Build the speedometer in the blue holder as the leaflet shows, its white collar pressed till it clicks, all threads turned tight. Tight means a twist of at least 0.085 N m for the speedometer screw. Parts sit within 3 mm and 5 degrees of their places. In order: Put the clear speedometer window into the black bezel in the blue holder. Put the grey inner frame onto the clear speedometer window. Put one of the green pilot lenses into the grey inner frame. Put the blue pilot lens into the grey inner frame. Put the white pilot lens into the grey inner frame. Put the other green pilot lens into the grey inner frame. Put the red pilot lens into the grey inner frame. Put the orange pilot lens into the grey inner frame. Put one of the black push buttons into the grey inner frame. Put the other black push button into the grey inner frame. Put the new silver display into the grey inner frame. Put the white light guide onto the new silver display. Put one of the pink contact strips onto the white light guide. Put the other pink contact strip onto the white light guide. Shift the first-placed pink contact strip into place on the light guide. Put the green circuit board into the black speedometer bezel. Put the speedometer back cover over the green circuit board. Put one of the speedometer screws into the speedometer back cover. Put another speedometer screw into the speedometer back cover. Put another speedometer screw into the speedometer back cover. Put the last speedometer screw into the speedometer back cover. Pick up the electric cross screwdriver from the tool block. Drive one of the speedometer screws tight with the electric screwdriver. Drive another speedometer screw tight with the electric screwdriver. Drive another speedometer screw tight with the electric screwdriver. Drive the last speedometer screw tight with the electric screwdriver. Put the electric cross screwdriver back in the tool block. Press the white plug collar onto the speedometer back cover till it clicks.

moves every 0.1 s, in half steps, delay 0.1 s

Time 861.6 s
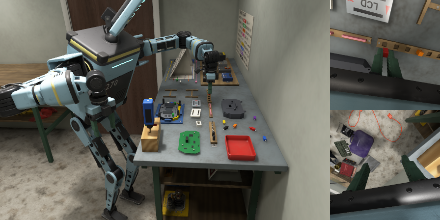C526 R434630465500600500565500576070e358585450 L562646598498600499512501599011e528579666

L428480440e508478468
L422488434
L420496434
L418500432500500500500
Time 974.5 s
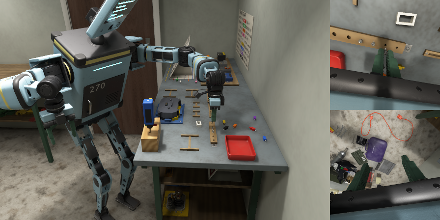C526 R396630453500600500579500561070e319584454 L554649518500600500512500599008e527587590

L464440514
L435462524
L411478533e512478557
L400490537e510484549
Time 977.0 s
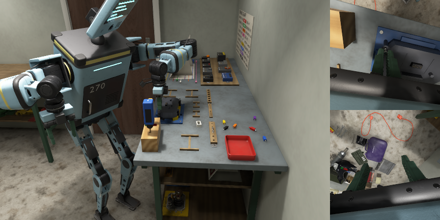C526 R396630453500600500579500561070e319584454 L487645542498600499511501599008e531581606

L500510500
L500510500
L500510500
L500510500
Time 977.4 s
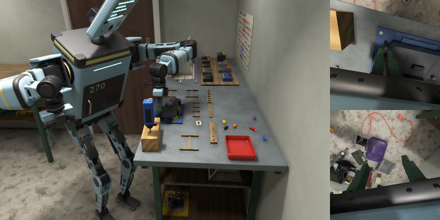C526 R396630453500600500579500561070e319584454 L487647542498600499512501599008e531582606

L500508500
hold
hold
L500502500500500500510
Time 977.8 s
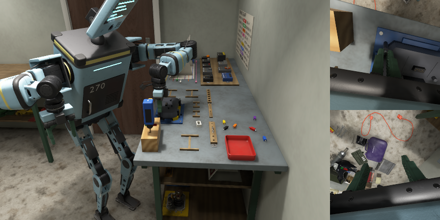C526 R396630453500600500579500561070e319584454 L487648542498600499512501599008e531583606

L500502500500500500509
hold
hold
L498486500
L500464500e498476502
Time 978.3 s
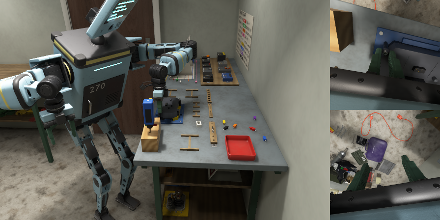C526 R396630453500600500579500561070e319584454 L487649542498600499512501599017e531583606

L517452492e500466510
L543454481
L569468467
L587480457
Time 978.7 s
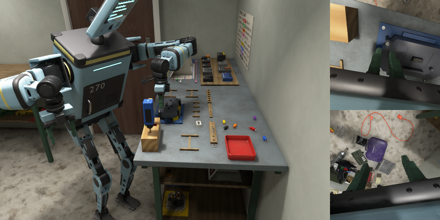C526 R396630453500600500579500561070e319584454 L491640540498600499512501599017e531578607

L596492453500500498505
L596496453500500498500
L596500453
L598500453e495502464
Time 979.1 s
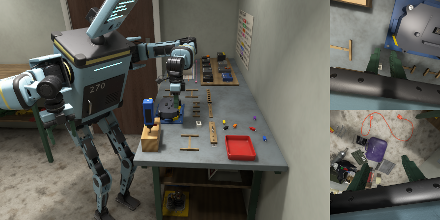C526 R396630453500600500579500561070e319584454 L511637531498600499512501599022e531579606

L598502453502500498500e492496461
L598500451
L598502451
L598508453
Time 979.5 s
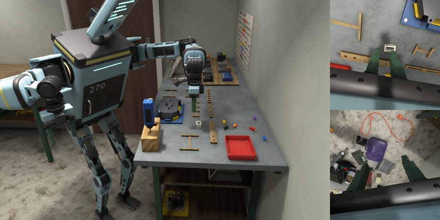C526 R396630453500600500579500561070e319584454 L532637520498600500512500599022e529579597

L587520457
L566536466
L543546479
L519548492
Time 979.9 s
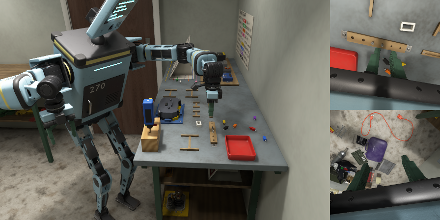C526 R396630453500600500579500561070e319584454 L551641512498600500511500599022e524583584

L504538497
hold
L500504498
hold
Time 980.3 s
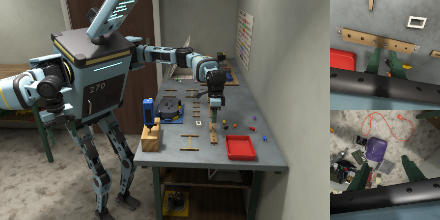C526 R396630453500600500579500561070e319584454 L553649511499600500512500599022e523587582

hold
hold
L500522500
L500544500
L500552500
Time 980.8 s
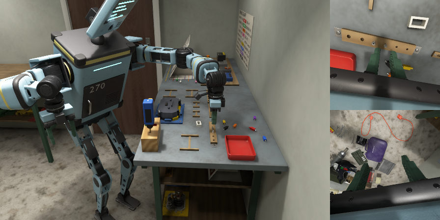C526 R396630453500600500579500561070e319584454 L553654511499600500512500599022e523589581

L500542500
L500526500
hold
L500500500
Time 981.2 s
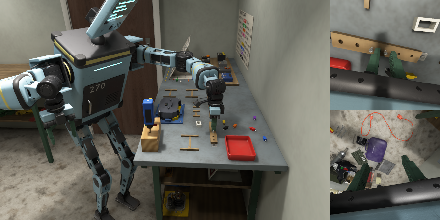C526 R396630453500600500579500561070e319584454 L553659510499600500511500599022e523592581

L500500500500500500478
hold
hold
hold
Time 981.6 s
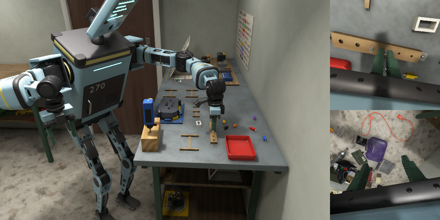C526 R396630453500600500579500561070e319584454 L553659510499600500511500599008e523592581

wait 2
L500476500
L500450502
L500422500
L496412503
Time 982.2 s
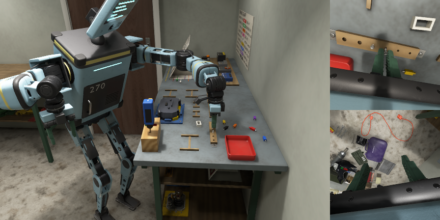C526 R396630453500600500579500561070e319584454 L553652511500600500512500599008e524588582

L489418508502500500500
L479438519
L459460537
L438476556e525476583
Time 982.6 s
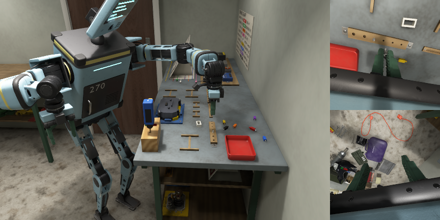C526 R396630453500600500579500561070e319584454 L551638512500600500511500599008e525581585

L428488566e523480589
L423496569
L422500567
L422502567
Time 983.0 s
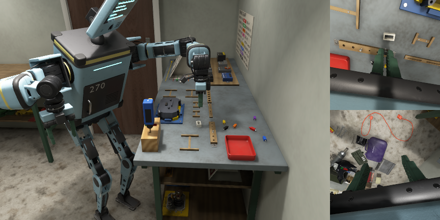C526 R396630453500600500579500561070e319584454 L536634526500600500512500599008e530577602

L422506567
L424512567
L434524557e502502549
L450534543
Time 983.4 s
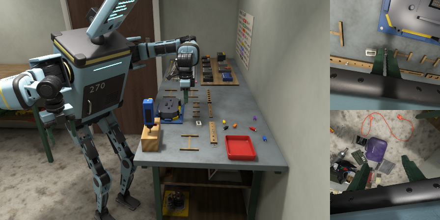C526 R396630453500600500579500561070e319584454 L518636542500600500512500599008e531578619

L472540524
L489542508
L498528500
hold
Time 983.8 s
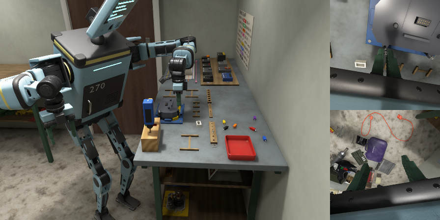C526 R396630453500600500579500561070e319584454 L512643546499600501511500599008e532581620

hold
hold
L502502500496500499500
hold
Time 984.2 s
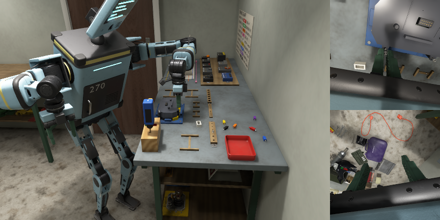C526 R396630453500600500579500561070e319584454 L512644546499600500511500599008e532581620

L500504500496500501500
L500508498498500500500
L500510500
L500510500
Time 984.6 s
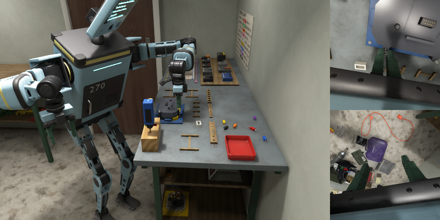C526 R396630453500600500579500561070e319584454 L513646546500600498511502599008e532582622

L500510500
L500508500
L500508500
L500508500
